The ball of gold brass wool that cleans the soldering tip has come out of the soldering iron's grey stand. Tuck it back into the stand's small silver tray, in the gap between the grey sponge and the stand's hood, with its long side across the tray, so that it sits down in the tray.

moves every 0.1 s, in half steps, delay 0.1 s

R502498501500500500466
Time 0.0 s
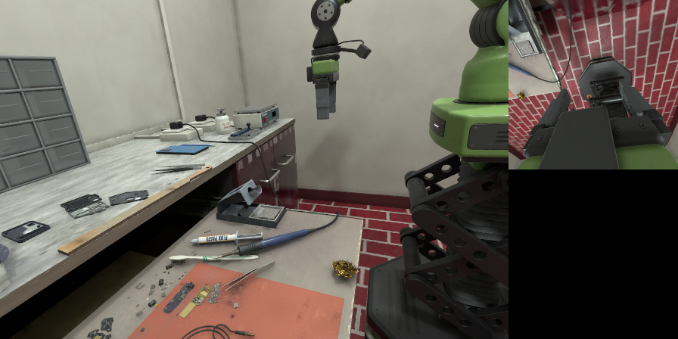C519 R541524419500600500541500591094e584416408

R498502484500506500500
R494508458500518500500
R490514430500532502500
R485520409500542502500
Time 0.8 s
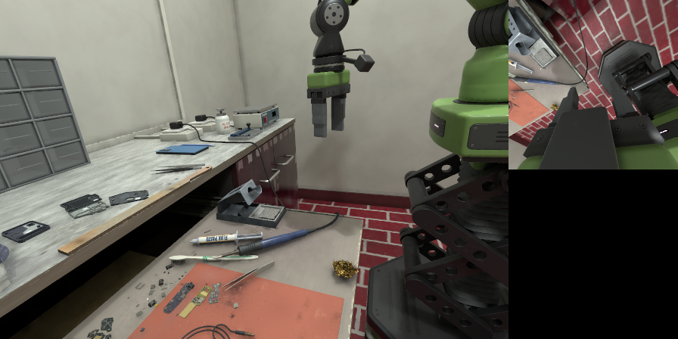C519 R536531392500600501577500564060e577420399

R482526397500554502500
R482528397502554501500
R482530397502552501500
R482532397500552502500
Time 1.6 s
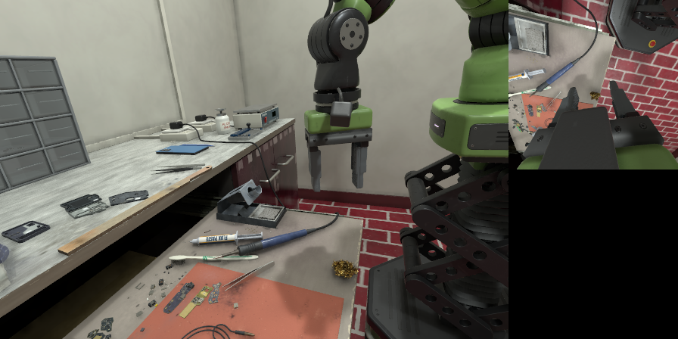C519 R527545348501600504600499491060e564440375

R487546417502550501500
R490548430500544502500
R491542455500534502500
R495536477500524500500
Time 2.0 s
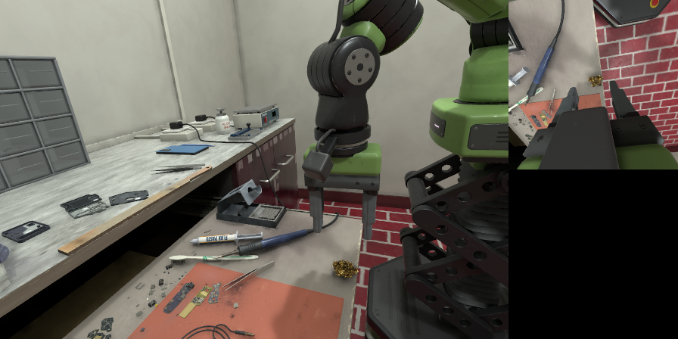C519 R524556331503600505591500458060e562456362

R498522490499512502500
R501510498499504502500
R502500501
R502498501500500500500
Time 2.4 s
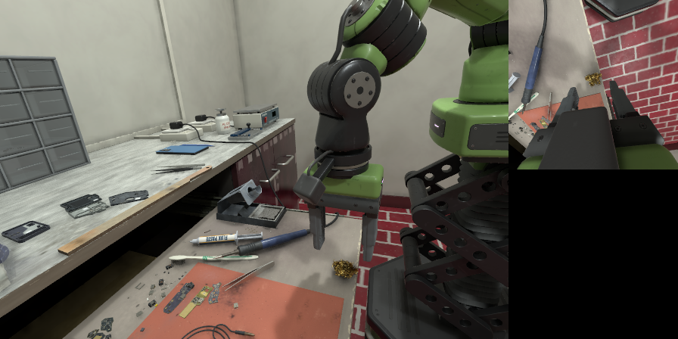C519 R523560329502600504587500450060e561463359

R500496502
hold
hold
hold
R504496501
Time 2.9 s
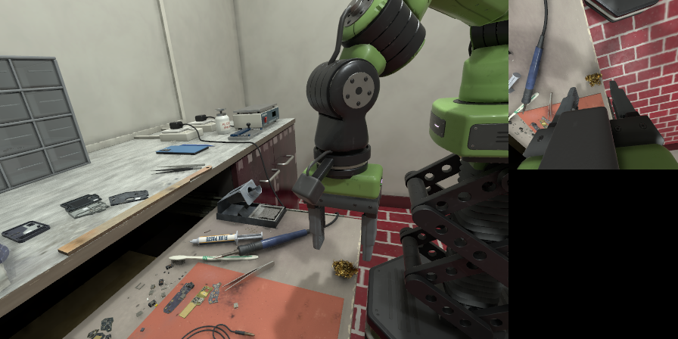C519 R523560329503600504587500450060e561463359

R504494501
hold
hold
R502500501
R504514499500498500500
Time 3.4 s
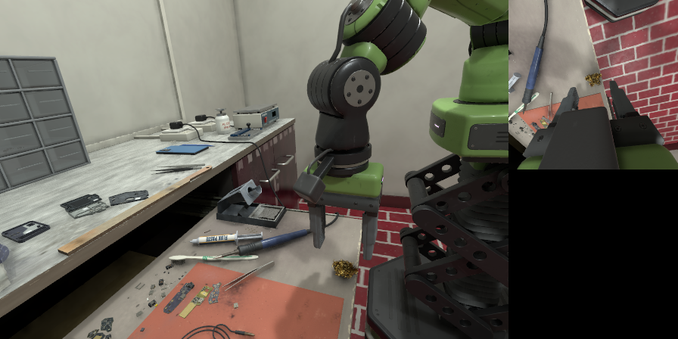C519 R523560329503600504587500450060e561463359

R504532499500496500500
R504542499500496500500
R502542500500496500500
R502532500
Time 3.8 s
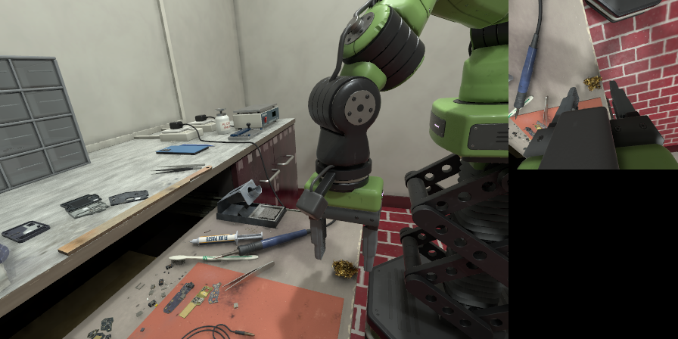C519 R524566329503600505588500452060e561468358

R502520500500498502500
R502508500
R502500500
hold
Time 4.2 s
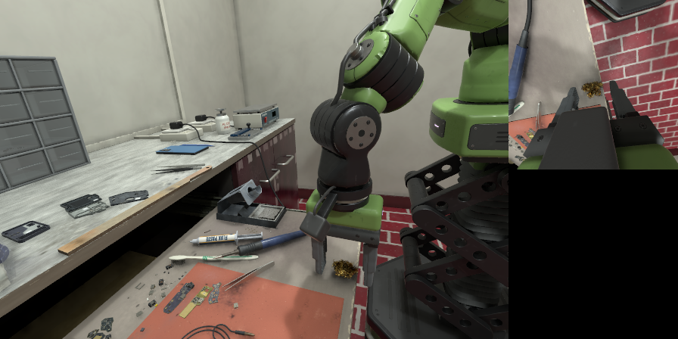C519 R524572329502600505589500454060e561472357

R502496501498500500460
R502496501498500500460
R502498501500500500460
R502498500500500500460
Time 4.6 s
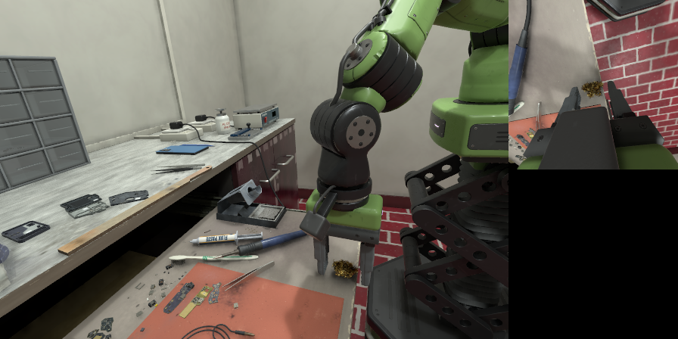C519 R524572329502600504589500453046e560472357

R502498501500500500460
R502498501500500500490
R502498501500500500490
R502498501500500500490
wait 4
R501478504500486500500
R500456508500470500500
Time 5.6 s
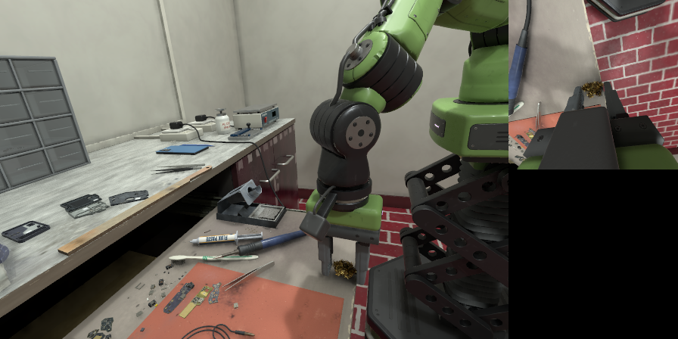C519 R524572329502600505589500454040e560472357

R493434524500452500500
R488426544500440500500
R480434562500436500500
R475450578500434500500
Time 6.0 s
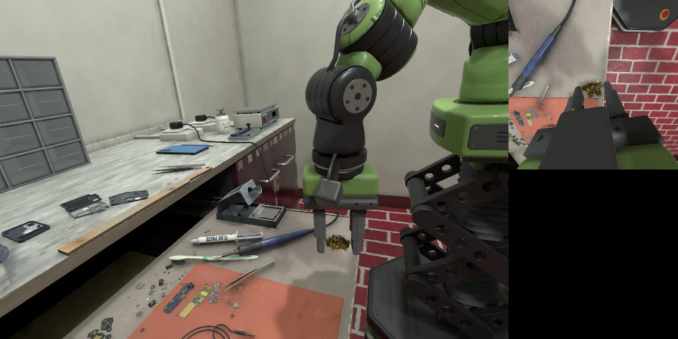C519 R522560334500600505599500484040e561460361

R471466585500434500500
R467478588500432500500
R467490588502432500500
R466498590502434500500
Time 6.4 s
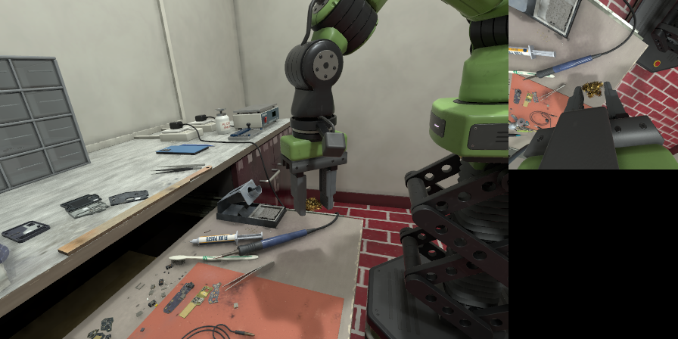C519 R516552351498600504594501533040e560450370

R463504587500434500500
R462510585500434500500
R465516572500440500500
R469520559500448500500
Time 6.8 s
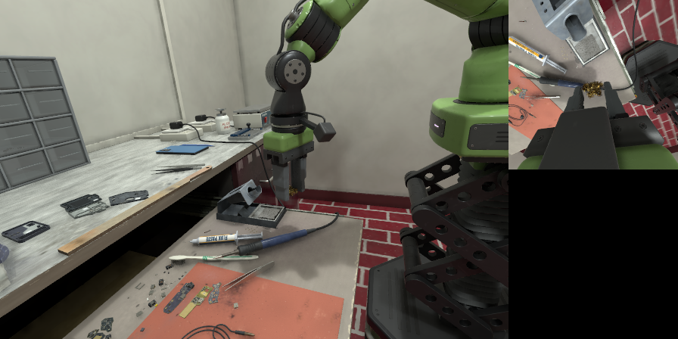C519 R508554369496600504568500574040e557451378

R474518539500462502500
R481514523500476502500
R490506511500488500500
hold
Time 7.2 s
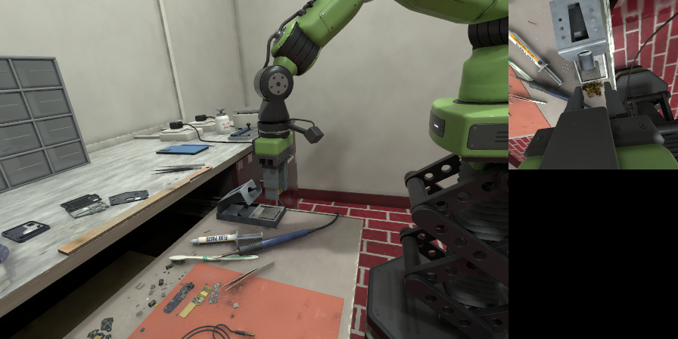C519 R502558378495600503543500590040e554457383

hold
hold
R495520503499500502500
R487540505
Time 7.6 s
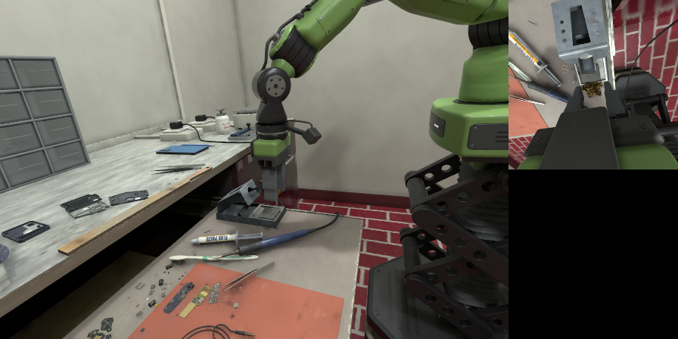C519 R501559379495600502542500591040e554458383

R481540508
R478526511
R476514512
R480508511
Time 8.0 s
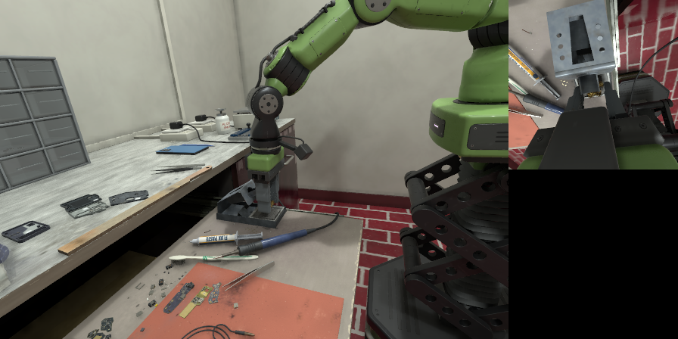C519 R497567381495600502542500591040e551467385

R485506508
R493506504
R500508502
R502506501
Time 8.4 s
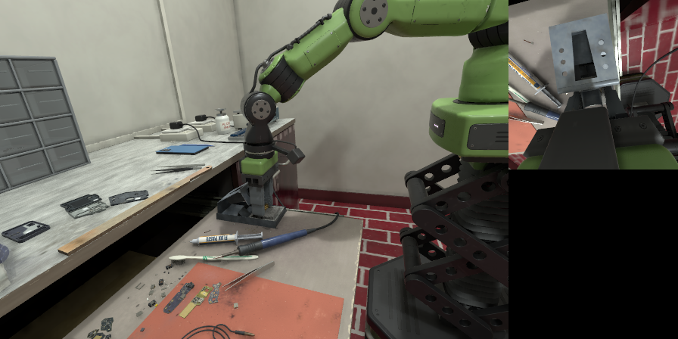C519 R493569382495600502542500591040e550473386

hold
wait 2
R502498500500500500514
hold
hold
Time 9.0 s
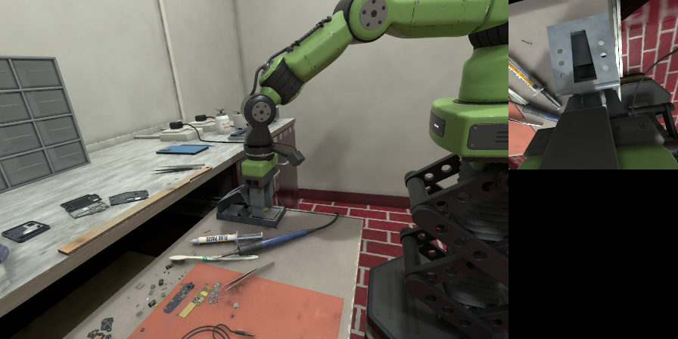C519 R493570382495600502542500591040e550474386

hold
hold
hold
R506490501
R510480498
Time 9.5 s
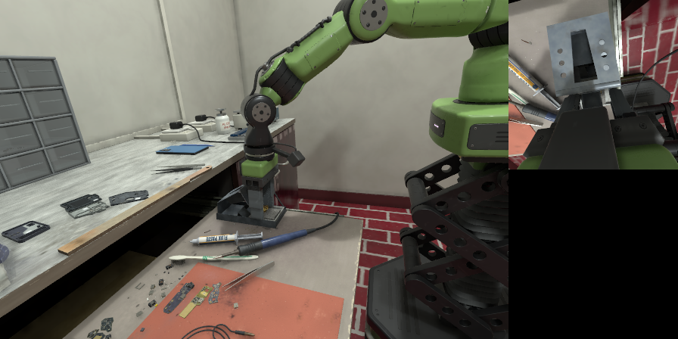C519 R494570382495600502542500591054e550474386

R519462493
R526442490
R534426488500500500540
R540418485
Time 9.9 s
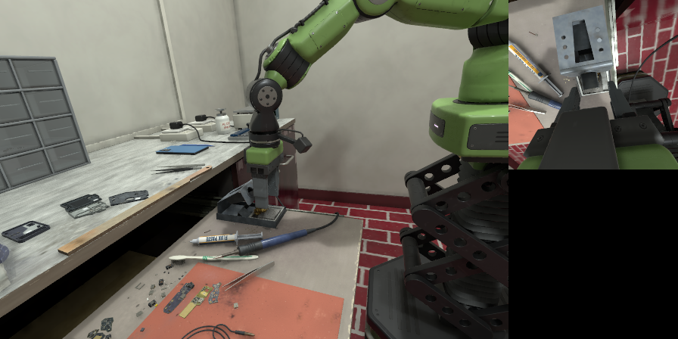C519 R498561380494600502542501591054e552464385

R538422485
R530438489e525444486
R519462493
R510482498
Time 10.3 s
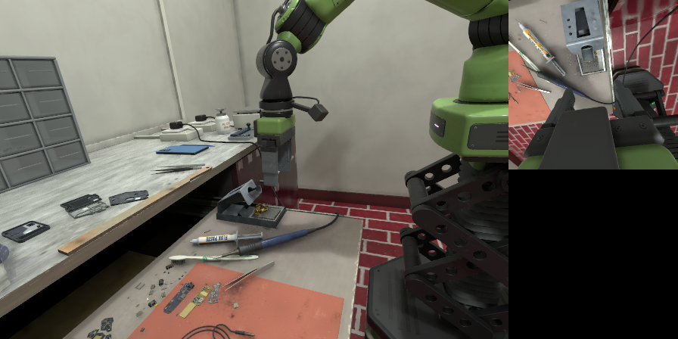C519 R504547377494600502542501591083e558448382

hold
hold
hold
hold
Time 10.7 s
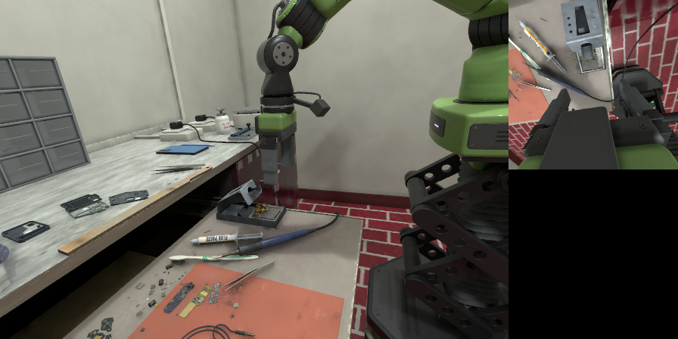C519 R505546377495600502542500591094e559446382

hold
hold
hold
hold
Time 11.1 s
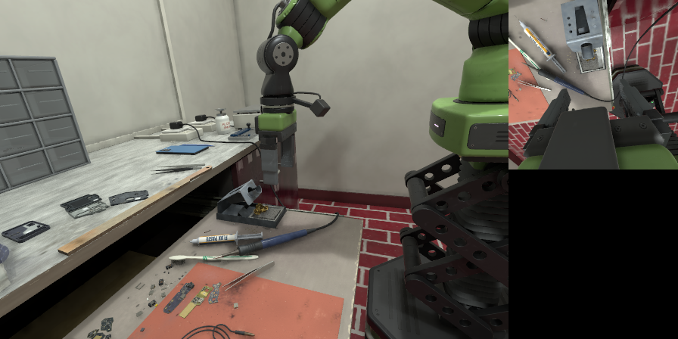C519 R505546377495600502542500591094e559446382

done
